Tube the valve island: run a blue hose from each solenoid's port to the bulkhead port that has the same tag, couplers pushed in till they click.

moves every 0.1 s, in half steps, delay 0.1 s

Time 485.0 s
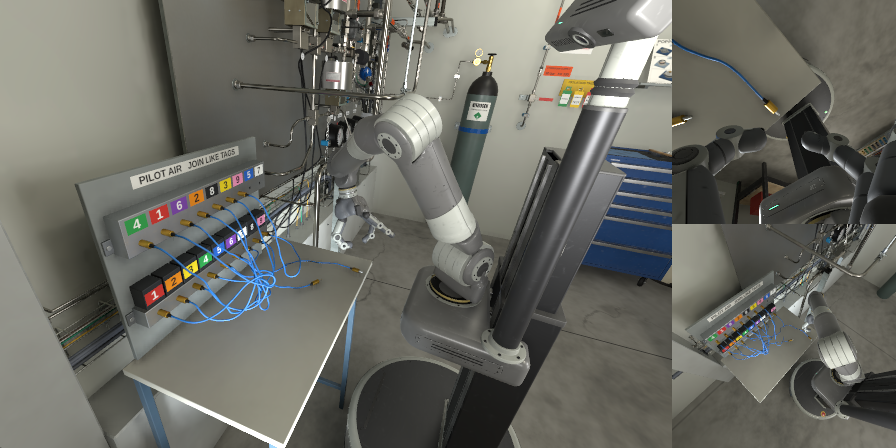C527 R526634475524596489588483544037t500469658i530625657m500530660r470620661e536524398

R488542493505462511500
R489542487503468510500
R495538484501480506500
R497530483499492502500r500502498
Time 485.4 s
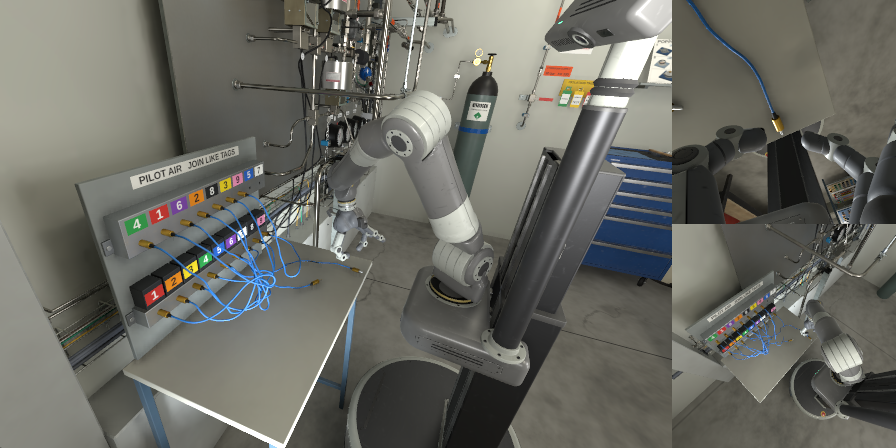C527 R523644473518598499571488570037t500469658i530625657m500530660r470623659e538522396

R498516489
R500504497500500500500
hold
Rr500503497
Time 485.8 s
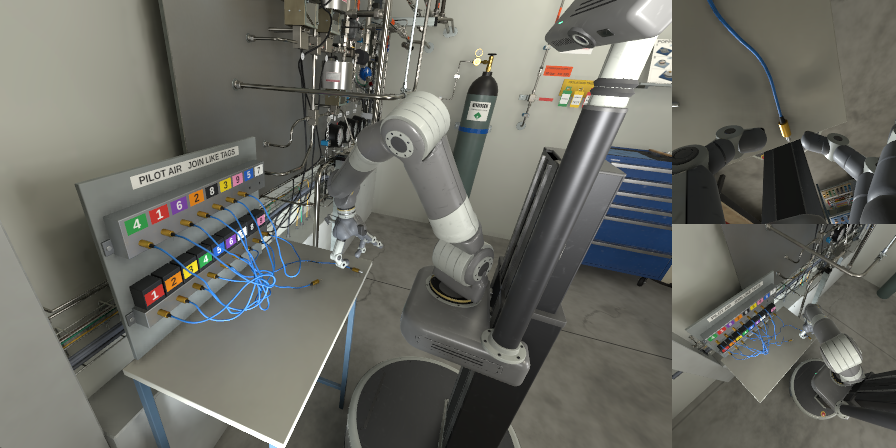C527 R522647472518598499569488571037t500469658i530625657m500530660r470623659e538523396

R500502500t500504500m500496501r500502498
R502510501500496500500t500505500
R500518503500494500500m500495500
R500524503500494500500t500504500m500495500e480512500
R499526502501494498500m500495500e480514500
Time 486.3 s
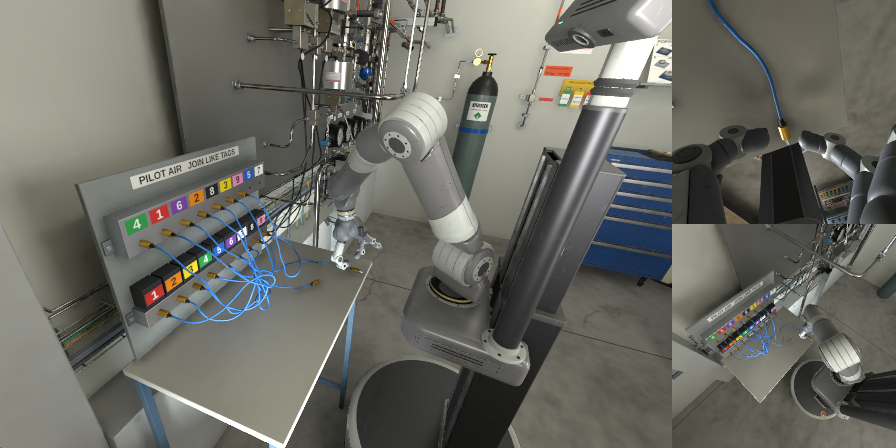C527 R522649472518598499568488573030t500473658i530625657m500526660r470622660e536523397

R499526502501496498500t500502500m500495500e482512504
R499524502t500503500m500495500e485508507
R502518501t500503500m500495500e489506505
R500510500t500504500m500495500e494504501
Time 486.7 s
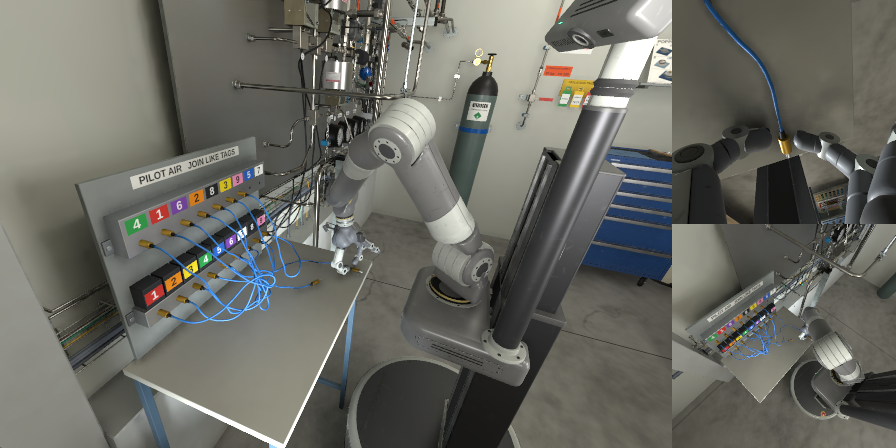C527 R522655472519598500565487575022t500475658i530625657m500520660r470622660e532526398

R500504500t500504500m500495500e498502499
Rt500504500m500495500e498500499
Rt500503500m500495500
Rt500504500m500495500
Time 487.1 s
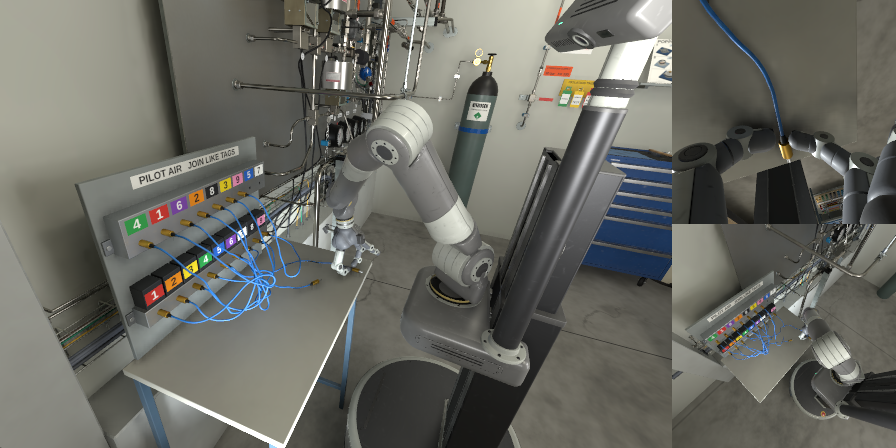C527 R522656472519598500565488575012t500479658i530625657m500515660r470622660e531527398

R501502498500500500500t500504500m500495500
Rt500504500m500495500
Rt500504500
Rt500499500m500499499
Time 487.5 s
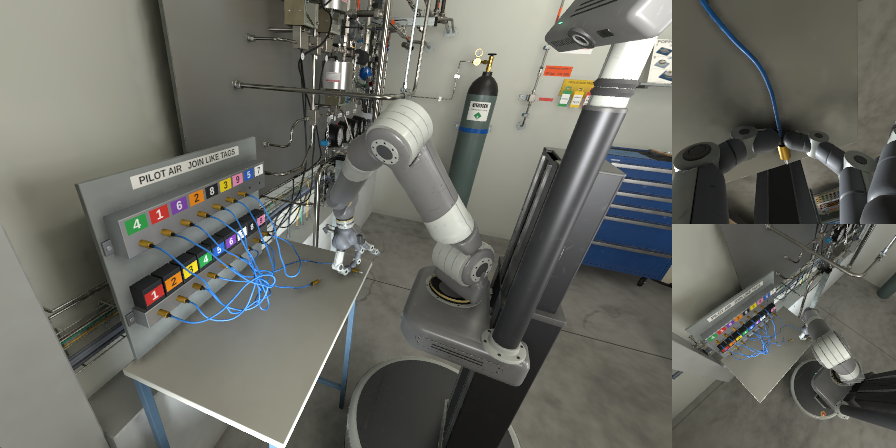C527 R522656472518598500565488575003t500483658i530625657m500509661r470622660e531526398

R500496500t500503499i500499501m500494497r500502498
R500492500i500497503r500499500
R500486500i500496504m500494497r500498501
R502480501t500504498i500495504m500494497r500498501
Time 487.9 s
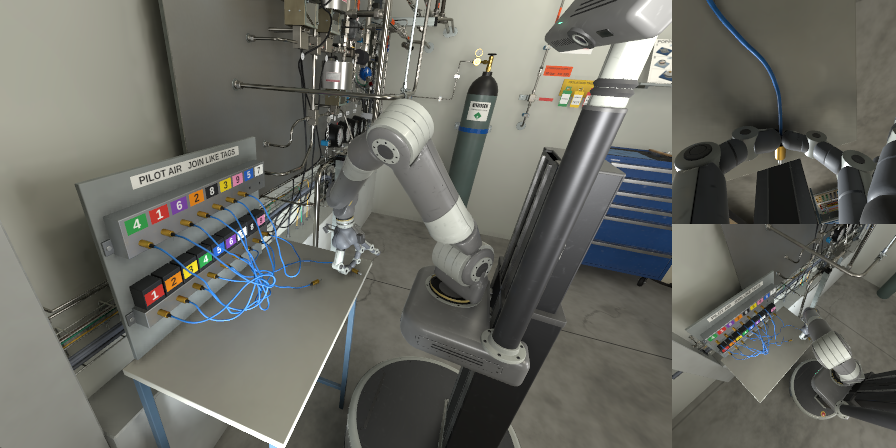C527 R522655472519598500565488575000t500484658i530624658m500507660r470621661e532526398

R500474500i500494505m500493496r500499501
R500472500i500493506r500498502
R500480500i500494504r500497502
Ri500495504r500495503
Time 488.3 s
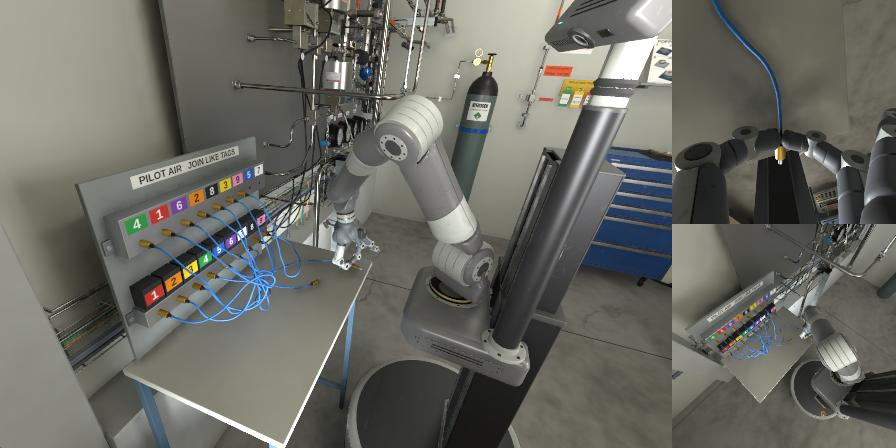C527 R522650472518598500565488575000t500484658i530615665m500507660r470614666e536524397

Ri500495503r500496503
Ri500493504r500494504
R500498500i500495503r500494504
R497482498502504497500i500494503r500497502
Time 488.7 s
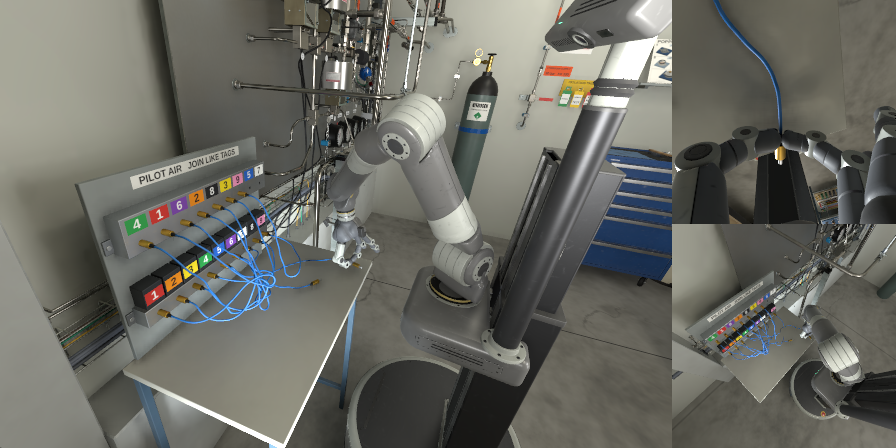C527 R522649472519598500565488575000t500484658i530608670m500507660r470609669e536524397

R492462497502510494500i500494503r500499501
R487446491500522490500t500505498m500492496r500499500
R482440487495534486500t500506497i500495503m500491495r500500499
R477442481489544487500t500507496i500495502m500490494r500502499
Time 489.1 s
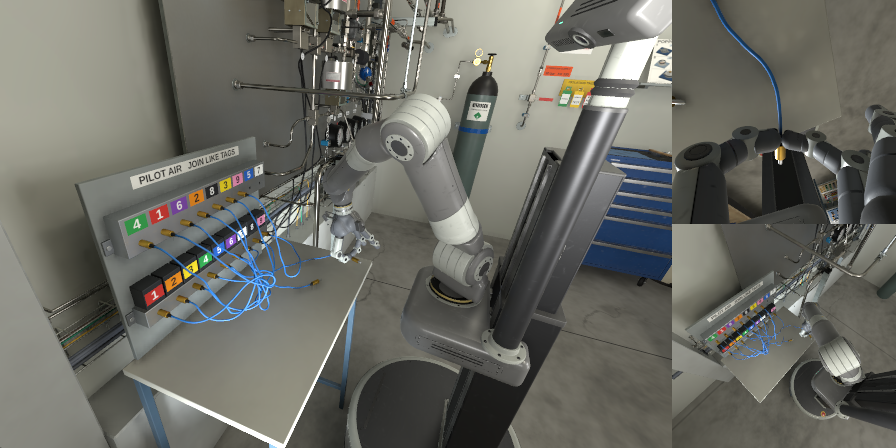C527 R520640471524597498573483566000t500484658i530601674m500507660r470604673e537524393

R475446479487550488500t500508496m500488493
R478452479484552491500t500508495m500487492
R477458478480552493500t500509495i500498501m500486491
R477462478480552493500
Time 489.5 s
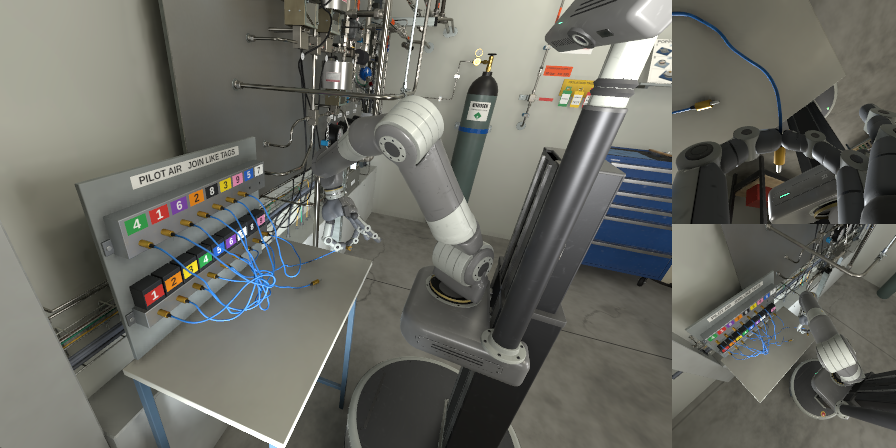C527 R516630466527595482589482541000t500485658i530596676m500506660r470605672e535524397

R477466481480552493500
R477468481480552493500
R477470483481552491500e496496539
R476472485480552490500e497498538
